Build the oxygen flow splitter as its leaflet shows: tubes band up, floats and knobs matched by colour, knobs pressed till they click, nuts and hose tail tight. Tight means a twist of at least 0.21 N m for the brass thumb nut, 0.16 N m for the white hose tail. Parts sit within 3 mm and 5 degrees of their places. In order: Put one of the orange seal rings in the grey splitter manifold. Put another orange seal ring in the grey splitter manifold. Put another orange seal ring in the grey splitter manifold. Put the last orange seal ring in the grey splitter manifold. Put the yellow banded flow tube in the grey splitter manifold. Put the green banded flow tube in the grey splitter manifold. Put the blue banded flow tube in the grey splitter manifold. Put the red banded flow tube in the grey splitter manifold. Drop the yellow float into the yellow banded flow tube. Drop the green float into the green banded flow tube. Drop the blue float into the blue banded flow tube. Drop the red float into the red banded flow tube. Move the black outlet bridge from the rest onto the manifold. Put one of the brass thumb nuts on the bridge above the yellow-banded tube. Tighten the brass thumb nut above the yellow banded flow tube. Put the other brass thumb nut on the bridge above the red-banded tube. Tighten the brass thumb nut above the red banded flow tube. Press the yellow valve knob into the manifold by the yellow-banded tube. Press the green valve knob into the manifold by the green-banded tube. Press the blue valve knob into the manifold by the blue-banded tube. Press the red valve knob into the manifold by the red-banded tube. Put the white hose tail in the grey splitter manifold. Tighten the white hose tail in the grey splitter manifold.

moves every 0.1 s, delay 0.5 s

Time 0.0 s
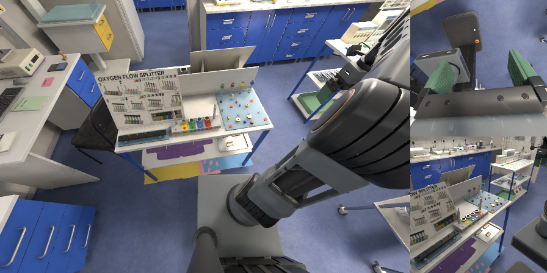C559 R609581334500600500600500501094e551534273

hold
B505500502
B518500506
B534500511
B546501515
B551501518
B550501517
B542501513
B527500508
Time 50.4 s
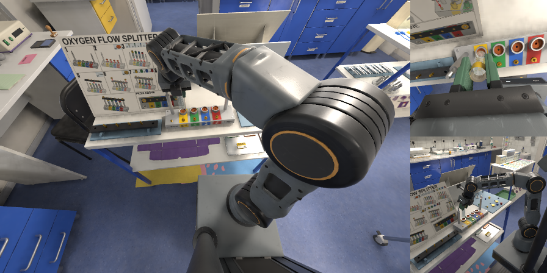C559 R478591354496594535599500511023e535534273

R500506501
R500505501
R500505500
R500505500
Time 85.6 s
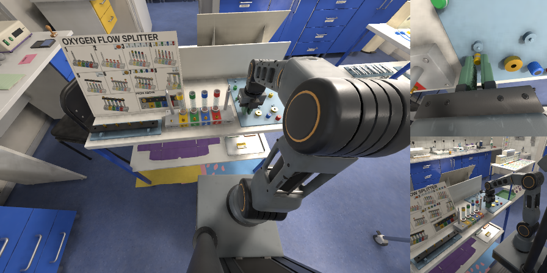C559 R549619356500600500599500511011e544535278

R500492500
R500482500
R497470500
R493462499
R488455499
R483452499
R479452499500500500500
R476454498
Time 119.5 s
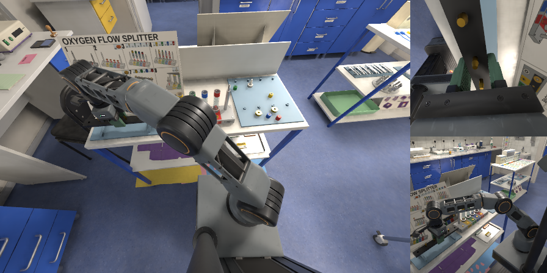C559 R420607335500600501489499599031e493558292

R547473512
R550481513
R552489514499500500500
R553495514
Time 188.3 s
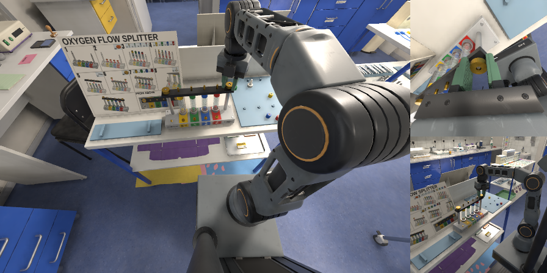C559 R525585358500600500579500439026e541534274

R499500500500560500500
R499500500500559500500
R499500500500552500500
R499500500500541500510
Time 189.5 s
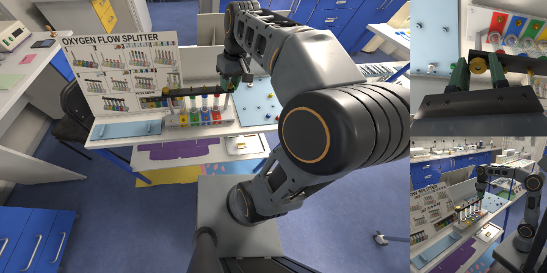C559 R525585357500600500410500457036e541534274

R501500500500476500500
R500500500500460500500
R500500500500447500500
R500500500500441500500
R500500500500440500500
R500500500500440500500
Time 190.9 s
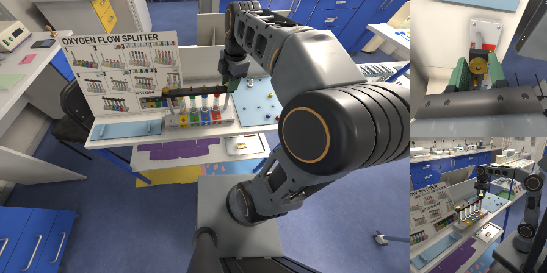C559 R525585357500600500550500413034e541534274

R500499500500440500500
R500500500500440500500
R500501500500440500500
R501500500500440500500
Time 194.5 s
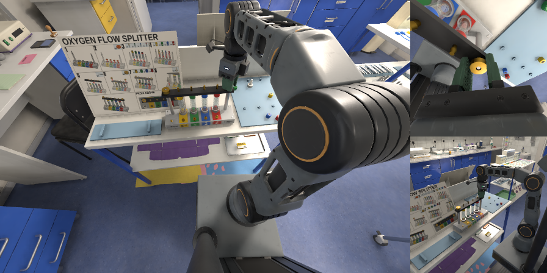C559 R525586358500600500563500578026e541534274

R500500500500560500500
R500500500500560500500
R500500500500560500500
R500500500500560500500
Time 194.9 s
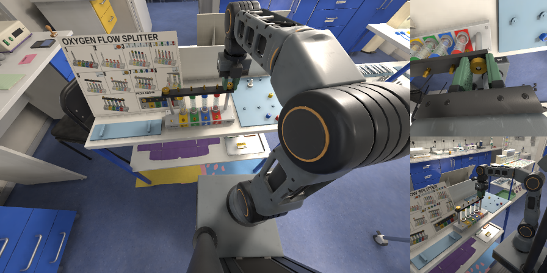C559 R525586358500600500600500500026e541534274

R500500500500560500500
R500500500500560500500
R500500500500560500500
R500500500500560500500
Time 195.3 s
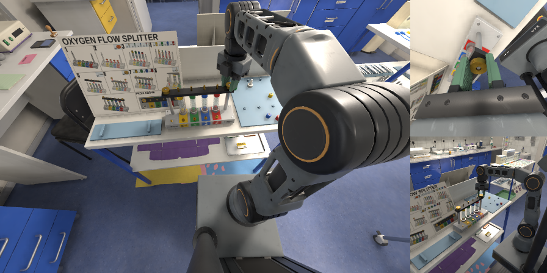C559 R525586358500600500555500417026e541534274

R500500500500559500500
R500500500500551500500
R500500500500541500510
R500500500500524500508
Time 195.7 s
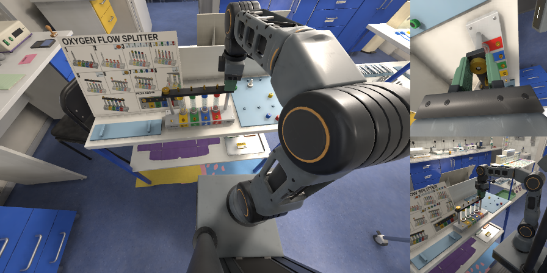C559 R525586358500600500482500402026e541534274

R500500500500509500500
hold
hold
hold
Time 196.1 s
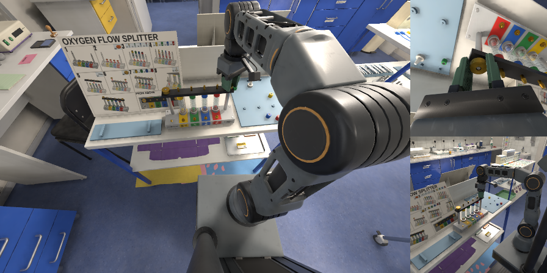C559 R525586358500600500414500449026e541534274

hold
hold
R500499500500489500500
R500499500500476500500
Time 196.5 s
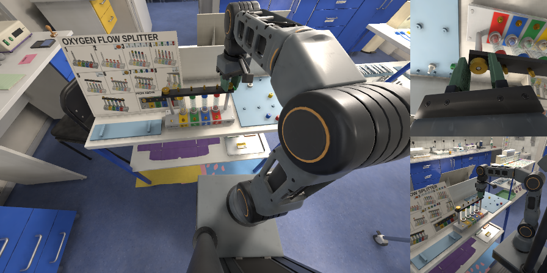C559 R525586358500600500410500456034e541534274

R500500500500460500500
R500500500500447500500
R500500500500441500500
R500500500500440500500
R500500500500440500500
R500500500500440500500
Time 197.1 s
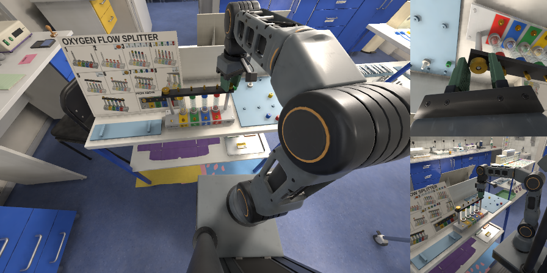C559 R525585358500600500418500442034e541534274

R500500500500440500500
R500500500500440500500
R500500500500440500500
R500500500500440500500
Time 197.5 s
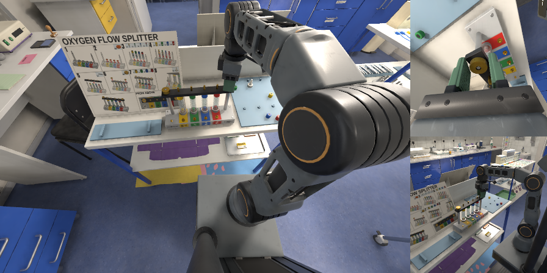C559 R525586358500600501497501400034e541534274

R500500500500440499500
R500500500500440499500
R500500500500440500500
R500500500500440500500
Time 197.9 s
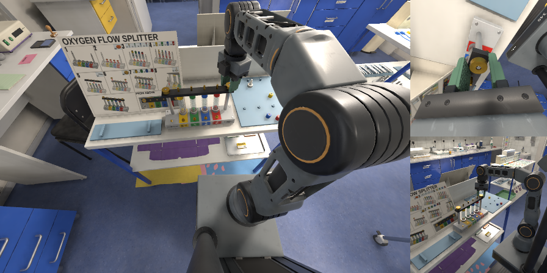C559 R525586358500600501575501434034e541534274

R500500500500440500500
R500500500500440500500
R500500500500440500500
R500500500500440500500
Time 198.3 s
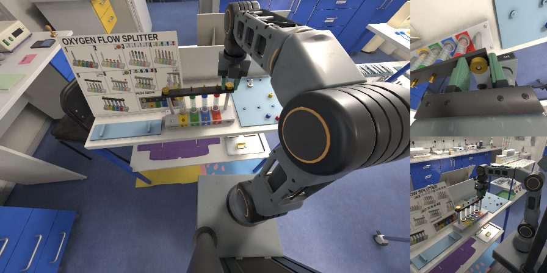C559 R525586357500600501599500516034e541534274

R500500500500440499500
R501500500500440499500
R500500500500440500500
R500500500500440500500
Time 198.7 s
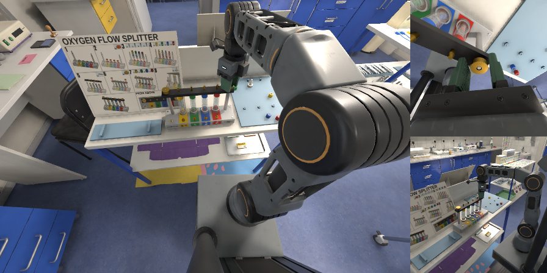C559 R525586357500600500551500586034e541534274

R500500500500440500500
R500499500500441500500
R500499500500449500500
R500500500500459500466
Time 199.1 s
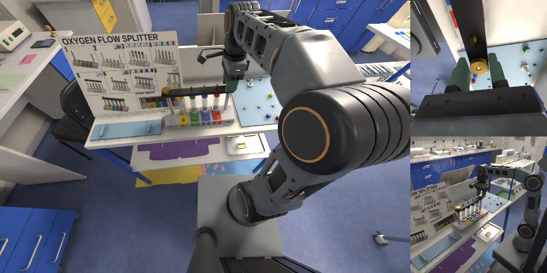C559 R525586357500600500476500597034e541534274

R500500500500476500500
hold
R500500500500499500500
hold
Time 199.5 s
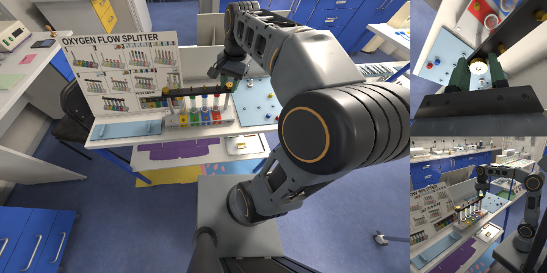C559 R525585357500600500407500536034e541534274

hold
R500500501500502500500
R500500501500511500500
R500500501500523500500
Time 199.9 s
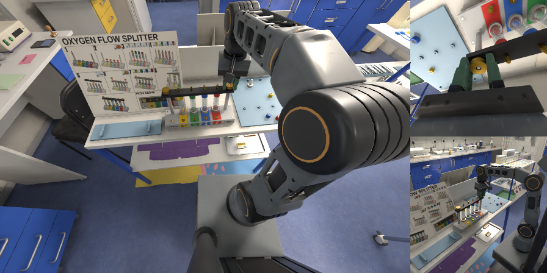C559 R525586357500600500400500507026e541534274

R500500500500538500500
R500500500500551500500
R500500500500557500500
R500500500500558500500
R500500500500559500500
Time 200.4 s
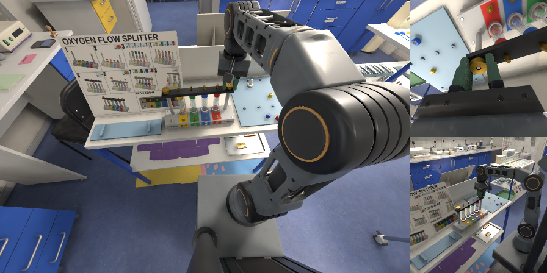C559 R525586358500600500402500517026e541534274

R500500500500559500500
R500500500500558500500
R500500500500558500500
R500500500500558500500
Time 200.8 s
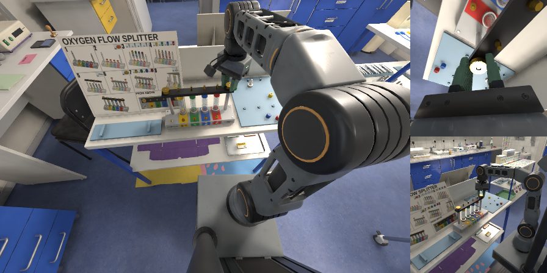C559 R525586357500600500431500572026e541534274

R500500500500558500500
R500500500500558500500
R500500500500559500500
R500500500500559500500
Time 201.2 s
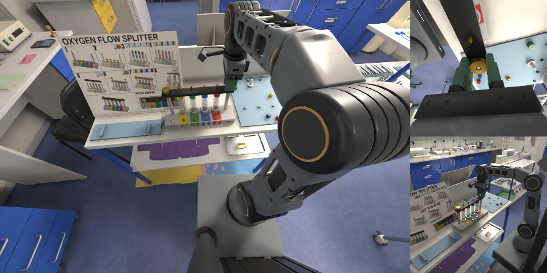C559 R525586358500600500519500598026e541534274

R500500500500558500500
R500500500500558500500
R500500500500558500500
R500500500500558500500
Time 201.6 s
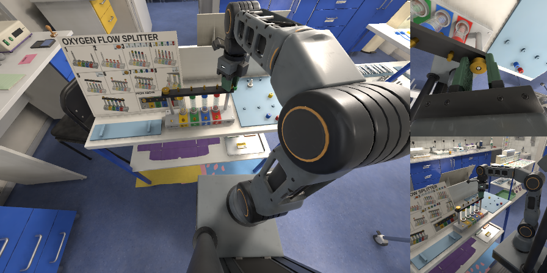C559 R525586358500600500581500559026e541534274

R500500500500557500500
R500500500500550500500
R500500500500541500500
R500500500500530500500
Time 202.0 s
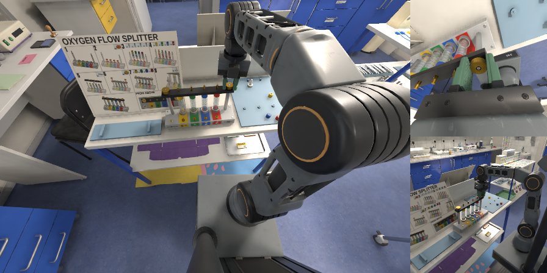C559 R525586358500600500597500478026e541534274

R499500500500522500500
R499500500500518500500
R499500500500516500500
R499500500500516500500
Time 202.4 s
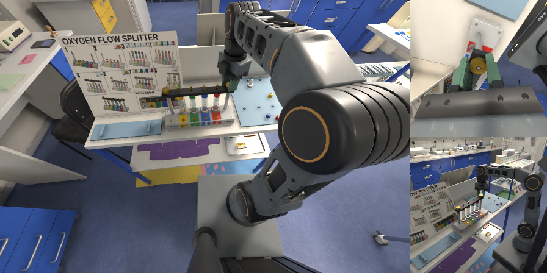C559 R525586358500600500545500411026e541534274

R499500500500516500500
R499500500500510500500
R500500500500504500500
hold
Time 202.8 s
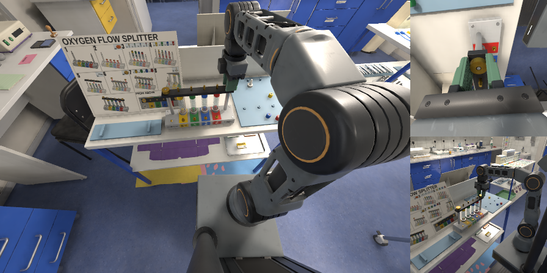C559 R525586358500600500517500401026e541534274

hold
R500500500500501500510
hold
hold
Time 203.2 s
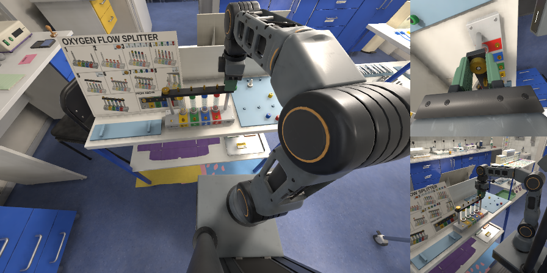C559 R525586358500600500498500400026e541534274

hold
hold
hold
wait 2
R500492500
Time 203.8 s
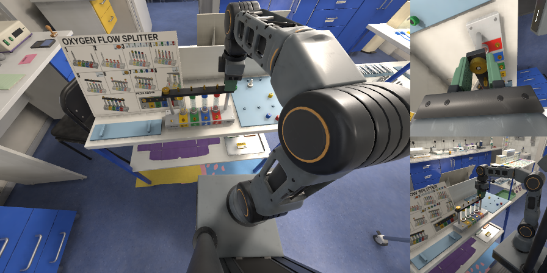C559 R525586358500600500497500400036e541534274

R501485501500498500500
R507484503502491499500
R516488507503482497500
R527495511504475496500
R536503516505472495497
R540511517505471495500
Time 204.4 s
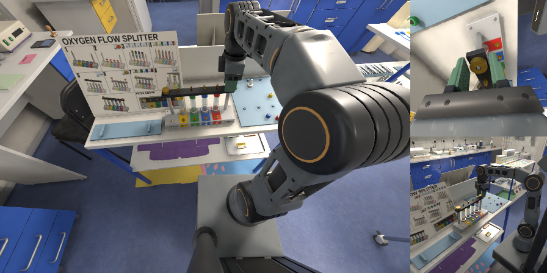C559 R525584358500600500497500400036e541534274

R540516517505471495500
R539519516505471495500
R538521516506470495500
R537522516506470495500
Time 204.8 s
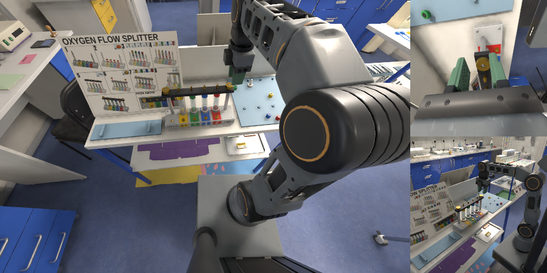C559 R532580360503600505520504402036e542534274

R536523516506471495500
R536525516505471495500
R536525516506471495500
R535526515506470495500
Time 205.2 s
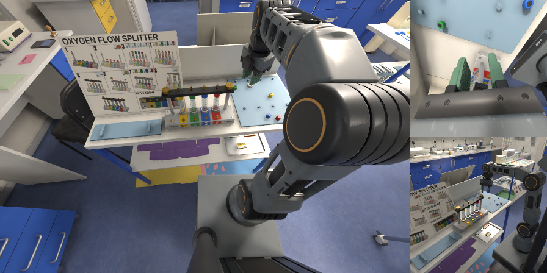C559 R548586367506599514559508420033e543534276

R535526515506471495500
R532525514505473495500
R528524512504477495500
R520520509503483497500
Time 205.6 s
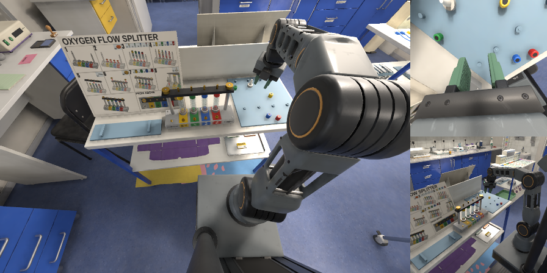C559 R566597375504597525590507458033e547535281

R512515505502490498500
R505508502
R501502500501499500500
hold
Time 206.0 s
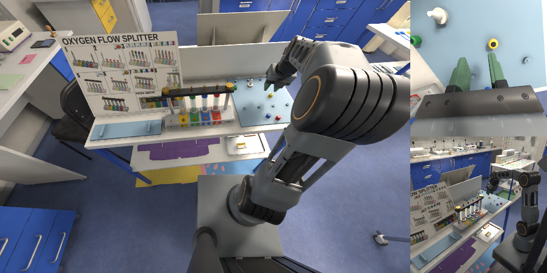C559 R580607381499595532600502498033e552538289

R500500500
R500501500
R500506500
R501510500
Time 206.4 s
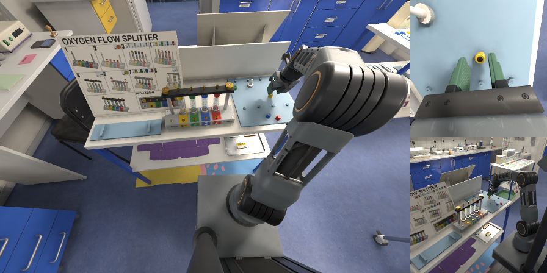C559 R584612382497594534599500510033e554539291

R501512501
R501511500
R500510500
R500509500
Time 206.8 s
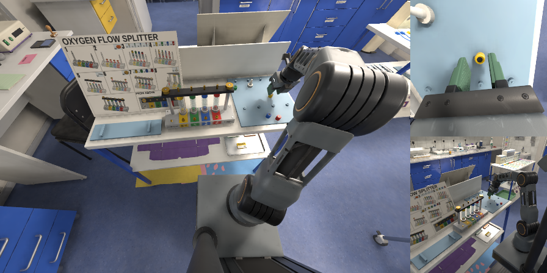C559 R584613382496594535599500511033e554539291

hold
hold
hold
R500500500500500500467
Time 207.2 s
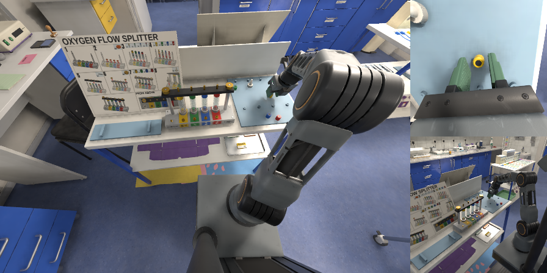C559 R585618382496594535599500511033e555540293

hold
hold
hold
hold
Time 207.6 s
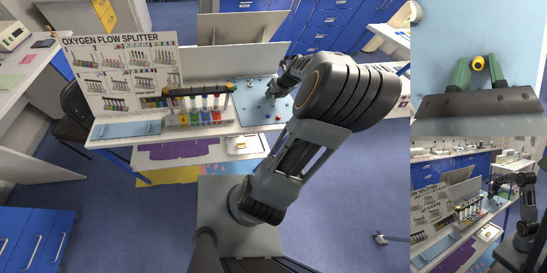C559 R585620382496594535599500511033e555540294

hold
hold
hold
R500493500
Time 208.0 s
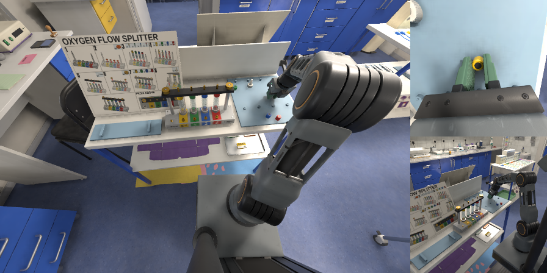C559 R585620382496594535599500511018e555540294

R498485499
R491483491
R482485482
R472487472
R465488466499500500500
R462490464
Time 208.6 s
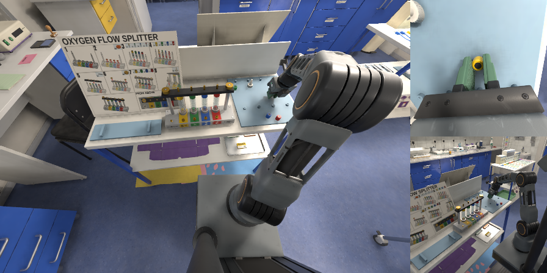C559 R585618382496594535599500511018e555540293

R462492463
R461492463
R460492464
R458493467
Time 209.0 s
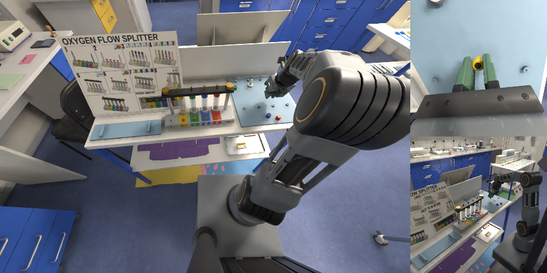C559 R574611372497594535599500511018e548535280

R456494470
R453495475
R451497479
R449498483
